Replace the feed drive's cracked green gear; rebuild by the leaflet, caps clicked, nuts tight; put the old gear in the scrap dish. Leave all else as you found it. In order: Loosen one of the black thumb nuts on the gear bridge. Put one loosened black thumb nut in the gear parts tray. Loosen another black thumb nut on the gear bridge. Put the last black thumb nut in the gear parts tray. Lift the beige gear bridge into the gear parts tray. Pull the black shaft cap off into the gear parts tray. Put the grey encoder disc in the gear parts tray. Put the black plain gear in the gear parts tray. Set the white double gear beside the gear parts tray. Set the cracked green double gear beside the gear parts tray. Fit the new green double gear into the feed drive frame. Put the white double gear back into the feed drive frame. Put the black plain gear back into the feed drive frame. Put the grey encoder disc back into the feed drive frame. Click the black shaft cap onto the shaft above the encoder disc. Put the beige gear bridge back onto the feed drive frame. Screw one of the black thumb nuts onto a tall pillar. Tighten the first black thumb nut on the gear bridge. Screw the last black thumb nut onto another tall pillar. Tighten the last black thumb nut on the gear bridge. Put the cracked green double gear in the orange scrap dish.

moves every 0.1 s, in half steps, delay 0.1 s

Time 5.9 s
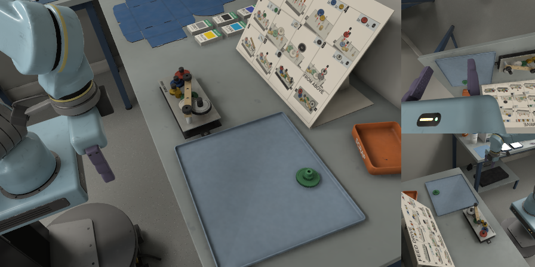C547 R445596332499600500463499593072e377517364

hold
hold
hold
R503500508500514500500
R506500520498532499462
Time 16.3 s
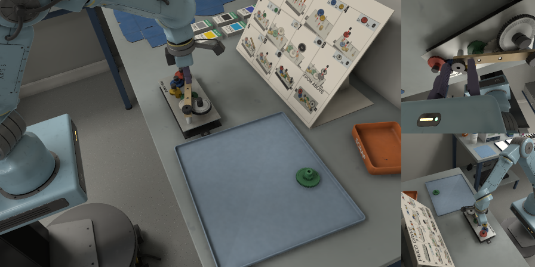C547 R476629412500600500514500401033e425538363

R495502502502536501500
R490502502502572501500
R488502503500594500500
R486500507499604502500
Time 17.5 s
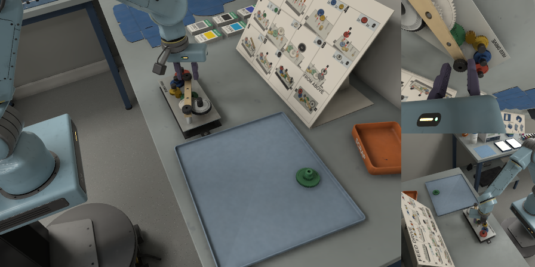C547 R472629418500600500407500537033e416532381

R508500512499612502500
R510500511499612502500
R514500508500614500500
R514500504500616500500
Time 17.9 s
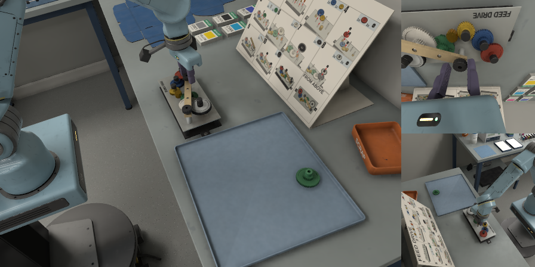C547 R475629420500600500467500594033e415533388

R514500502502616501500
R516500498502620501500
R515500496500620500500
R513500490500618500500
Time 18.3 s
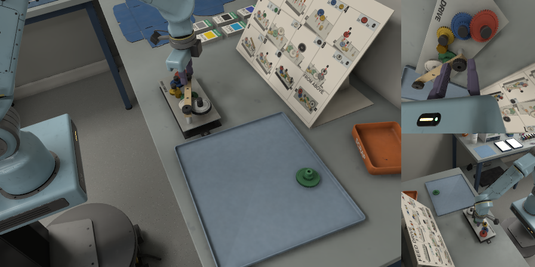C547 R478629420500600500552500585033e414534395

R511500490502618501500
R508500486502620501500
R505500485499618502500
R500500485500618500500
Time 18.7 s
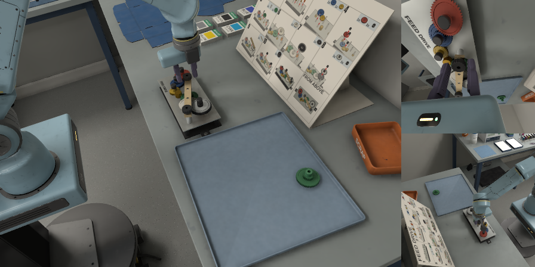C547 R479629417500600500599500513033e413535401

R498502484500620500500e489502521
R494500484502620501500
R493500486502620501500
R489500491500618500500
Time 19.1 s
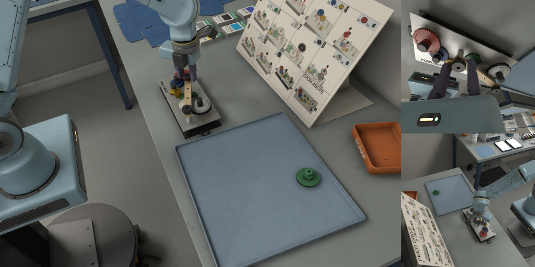C547 R479629414500600501572500430033e410535406

R486500492500616500500
R487500494500606500500
R488500497500588500500
R492500503500552500500
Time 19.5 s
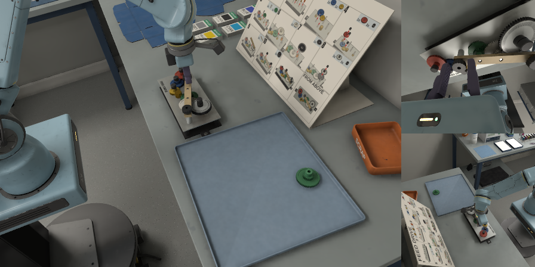C547 R476629413500600500509500400033e407536412

R497500507500518500483
hold
R501500503
hold
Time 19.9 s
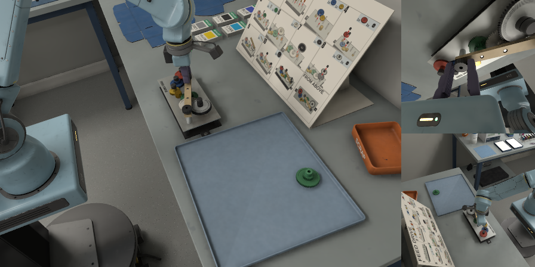C547 R476629413500600500493500400024e405537415

hold
hold
R502500501500494500500
R504500500500462500490
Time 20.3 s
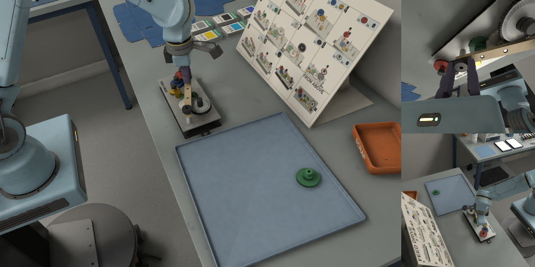C547 R476629414500600500494500400023e405537415

R508500501498428499500
R510500502498402499500
R511500505500386500500
R510500507500380500500
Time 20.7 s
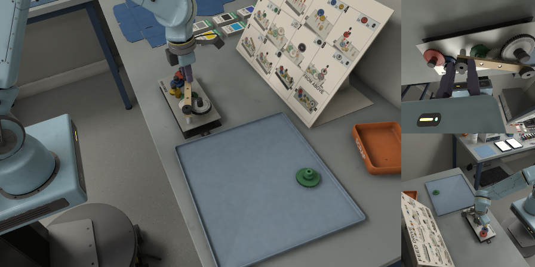C547 R477629414500600500559500419023e409535408

R508500508498380499500
R505500509498382499500
R502500510498382499500
R500500509499380497500
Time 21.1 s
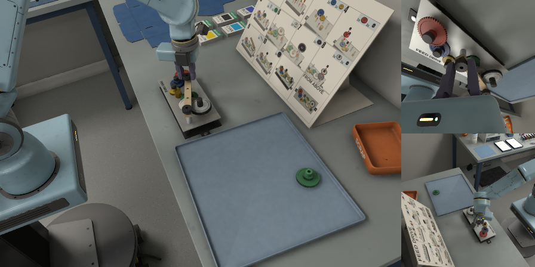C547 R478629417499600500600501495023e412534402

R498500510501380498500
R496500509499380497500
R495500507499380497500
R493500506501380498500
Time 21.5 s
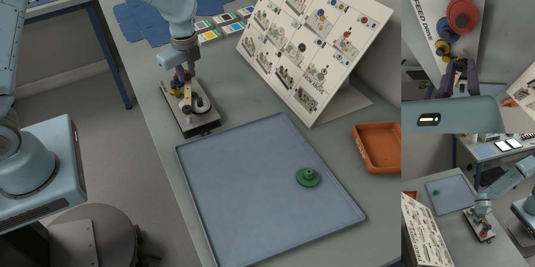C547 R477629419499600500566500575023e414534396

R492500503501380498500
R491500500501382498500
R492500499501384498500
R493498497501386498500
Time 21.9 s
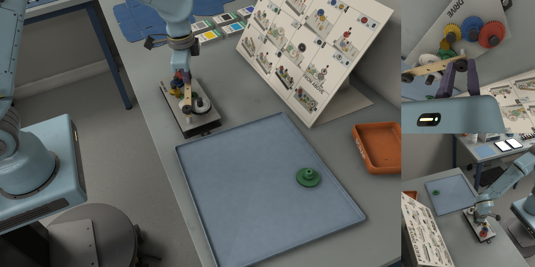C547 R475629420499600500485500599023e415533390

R493498495501384498500
R495498491501386498500
R498498490501386498500
R498498488501386498500
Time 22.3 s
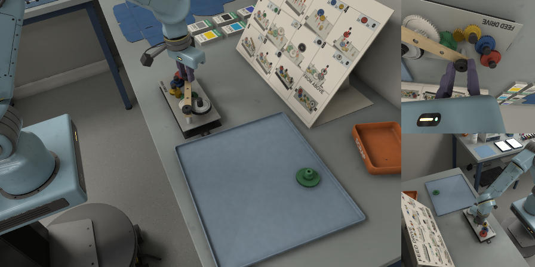C547 R473629418499600499416499554023e416532383

R500498489501388498500
R503498488501392498500
R505498489501392498500
R507498490501392498500
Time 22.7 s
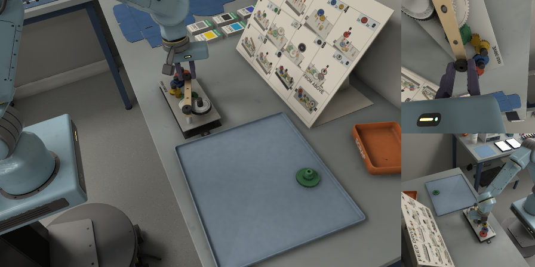C547 R472629416499600499401499485023e418533378

R508498491501392498500
R510498491501390498500
R511498494501394498500
R513498495501394498500
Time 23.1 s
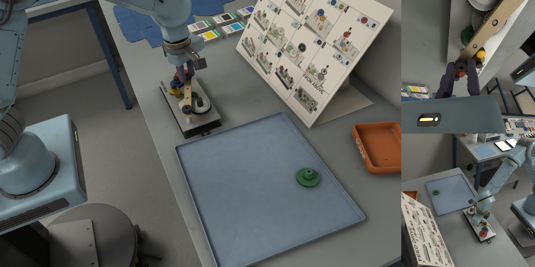C547 R474629414499600499452499412023e421535370

R512498497501398498500
R512498498503410499500e519516467
R509498500503444499500
hold
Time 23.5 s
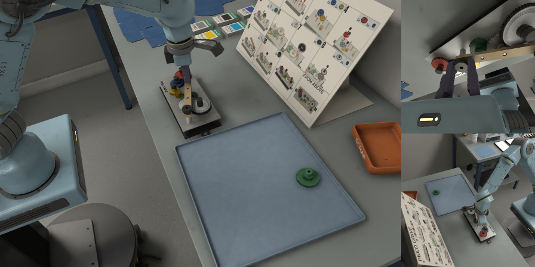C547 R476629414500600499513499401023e425538365

R503498499
hold
R503498499501500498510
R502498494501500498506
R503498493503502499510
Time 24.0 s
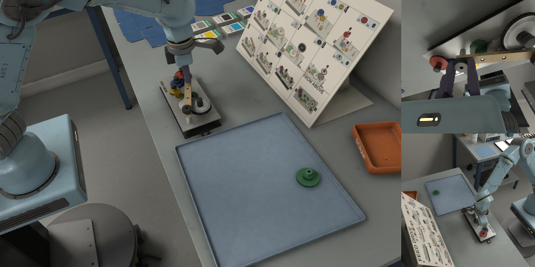C547 R476629414500600499515499401024e425538365

R500502496
R499502497500506500500
R496500500500534500500
R490500502500568500500
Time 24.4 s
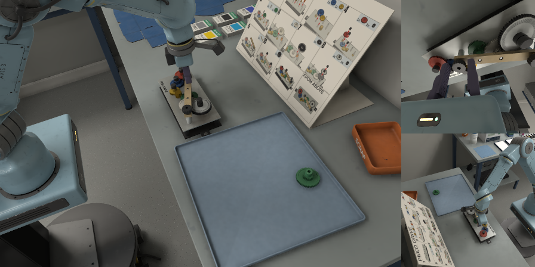C547 R476629413500600500509500400034e424537365

R488500503501592503500
R487500505501604503500
R488500508500608500500
R487500510500608500500
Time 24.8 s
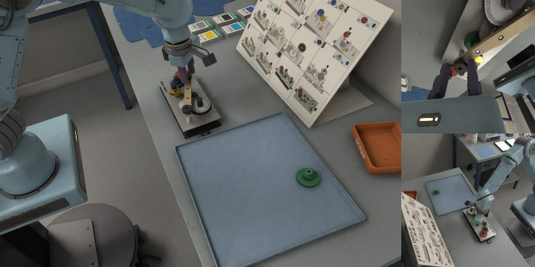C547 R474629413500600500443500418034e420534371

R491500511500608500500
R494500513502610501500
R497500516500608500500
R500500515500608500500
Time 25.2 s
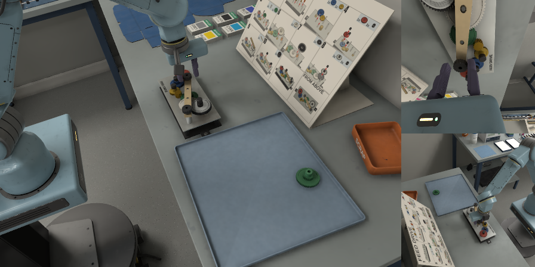C547 R472629416500600500401500485034e417532378

R502500516500608500500
R506500511502610501500
R508500512501612503500
R510500511499614502500
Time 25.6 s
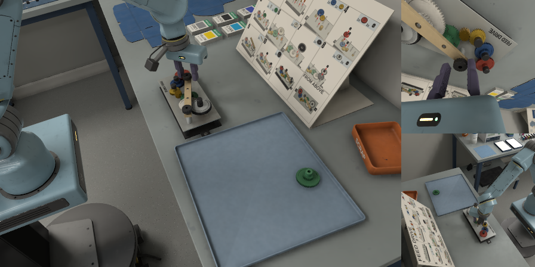C547 R473629419500600500422500562034e415532385

R512500507500614500500
R514500504500614500500
R515500500500616500500
R515500500500618500500e501506522
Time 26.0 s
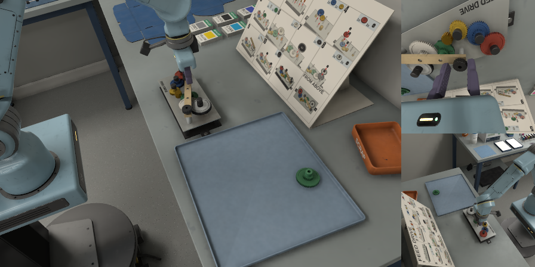C547 R475628420500600500485500599034e414533391

R515500496502618501500e500506520
R515500491502620501500
R511500490502622501500
R508500486500618500500
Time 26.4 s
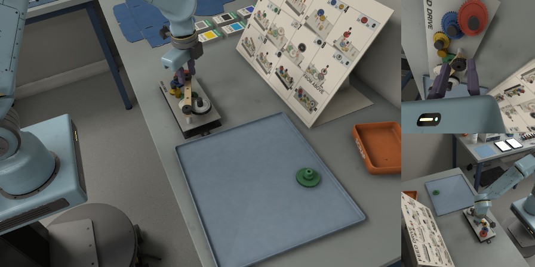C547 R479628419500600500568500573034e414534396

R505500485500618500500
R500502485500620500500
R498500484502620501500
R496500485502618501500
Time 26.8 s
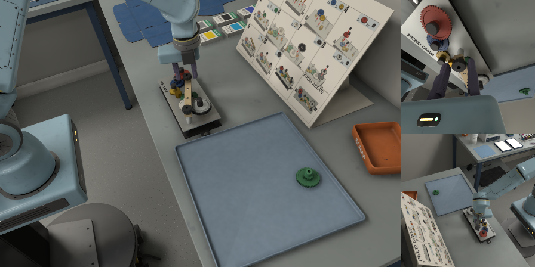C547 R480628416500600500600500492034e412535402

R493500486500618500500
R489500491500618500500
R486500492500618500500
R485500494500606500500
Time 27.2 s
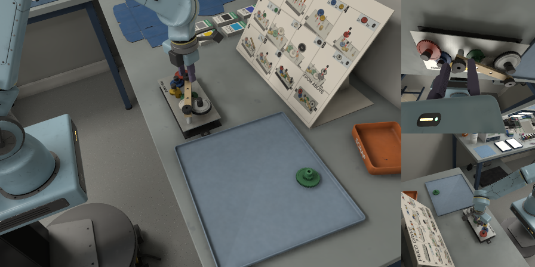C547 R478628413500600500547500412034e407536411

R488500497500594500500
R492500503500558500500
R497500507500522500482
R500500504
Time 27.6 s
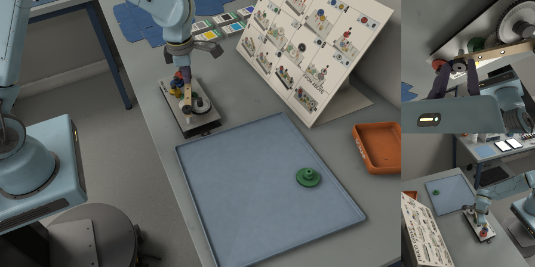C547 R476628413500600500493500400034e405538416

R501500503
hold
hold
hold
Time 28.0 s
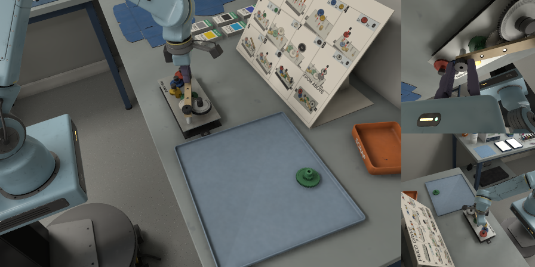C547 R476628414500600500493500400024e405538417

R500500500500496500490
R504500500500466500500
R508500501500430500500
R510500502500404500500
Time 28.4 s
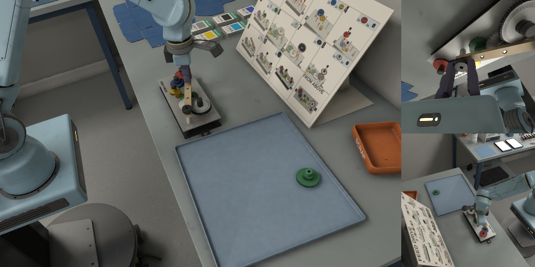C547 R476628414500600500511500401023e406537414

R511500505500388500500
R508500506500382500500
R508500508500380500500
R505500509500382500500
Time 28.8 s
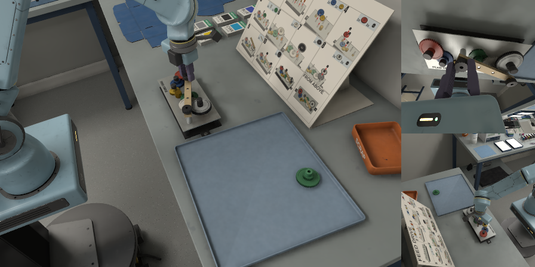C547 R478628415500600500581500441023e410535406

R504500511500380500500
R500500509499380497500
R499500508499380497500
R497500507498380499500
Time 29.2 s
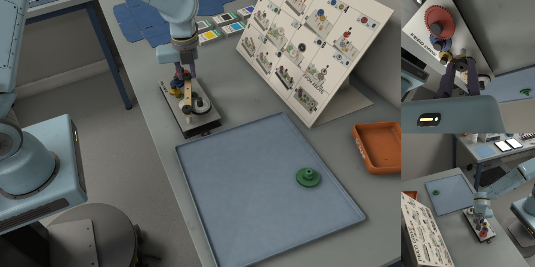C547 R478628418500600500597500526023e412534400

R495500507498380499500
R494500504501380498500
R492500503501382498500
R493500501499382497500
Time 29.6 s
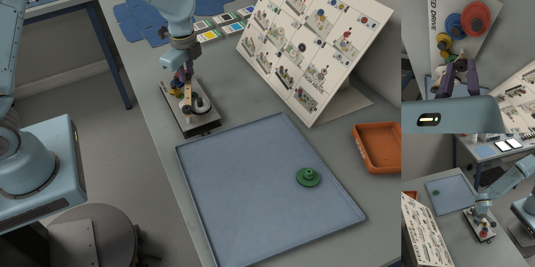C547 R476628419499600500540500591023e414533393

R492500499499384497500
R493500495501386498500
R494500493501386498500
R497500492501384498500
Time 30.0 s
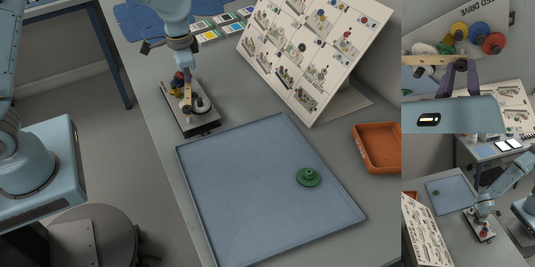C547 R474628419499600500457500590023e415532387

R498500490501386498500
R500500491501386498500
R502500490501390498500
R504500491502392496500
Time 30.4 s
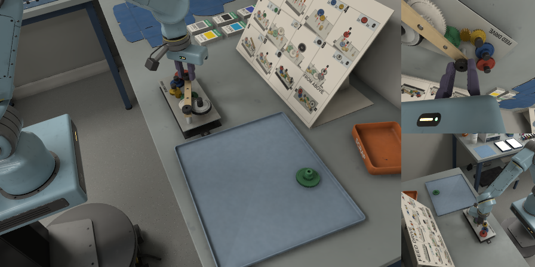C547 R472628417499600499404499527023e416532381

R507500490502390496500
R508500491502390496500
R510500491502390496500
R510500491502392496500
